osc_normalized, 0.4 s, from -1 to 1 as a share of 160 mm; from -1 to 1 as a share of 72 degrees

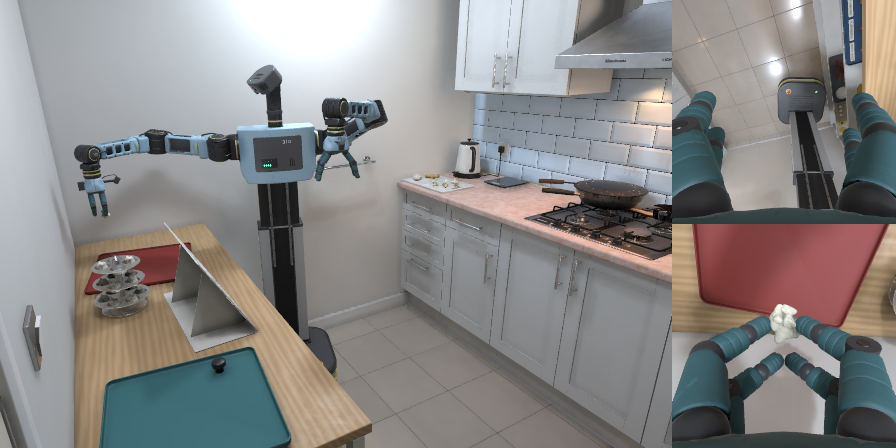R 198 -696 257, 0 0 -100, 95 32 0, 19, tips 18 -18 131, 19 17 131, -19 8 128, -19 -8 128. L 514 161 409, 0 0 -100, 0 -100 0, 112, tips 19 66 131, 19 -66 131, -19 -66 131, -19 66 131. Base. Camera 1994 -140 760, -93 18 -33, 20 98 -3

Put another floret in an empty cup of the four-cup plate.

[0.006, 0.005, 0.002, 0.001, 0.000, -0.009, 0.93, 0.000, 0.000, 0.000, 0.000, 0.000, 0.000, 0.000, 0.000, 0.000, 0.000, 0.000, 0.000, 0.000, 0.000, 0.000, 0.000, 0.000, 0.000, -1.00, 0.000, 0.000, 0.000, 0.000, 0.000, 0.000, 0.000, 0.000, 0.000, 0.000, 0.000, 0.000, 0.000, 0.000, 0.000]
